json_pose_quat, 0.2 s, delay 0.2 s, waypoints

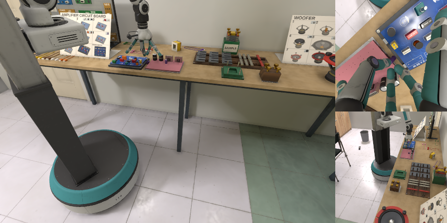R 522 -2 862, 0 0 -100, 83 56 0, 11, tips 0 -13 147, 110 -36 132, 9 11 148, -8 9 148, -110 -36 132. Base. Camera -81 -889 1239, 52 58 -63, 74 -67 -1
{"arm": {"position": [0.522, -0.002, 0.862], "rotation": [0.000, 0.469, 0.883, 0.000], "gripper": 0.011, "thumb": [0.000, -0.013, 0.147], "index": [0.110, -0.036, 0.132], "middle": [0.009, 0.011, 0.148], "ring": [-0.008, 0.009, 0.148], "little": [-0.110, -0.036, 0.132]}, "base": [0.000, 0.000, 0.000]}

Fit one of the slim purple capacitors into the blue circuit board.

{"arm": {"position": [0.538, 0.002, 0.848], "rotation": [0.001, 0.407, 0.914, -0.001], "gripper": 0.029, "thumb": [0.000, -0.022, 0.147], "index": [0.113, -0.037, 0.129], "middle": [0.013, 0.017, 0.147], "ring": [-0.013, 0.018, 0.147], "little": [-0.113, -0.036, 0.129]}, "base": [0.000, 0.001, 0.000]}
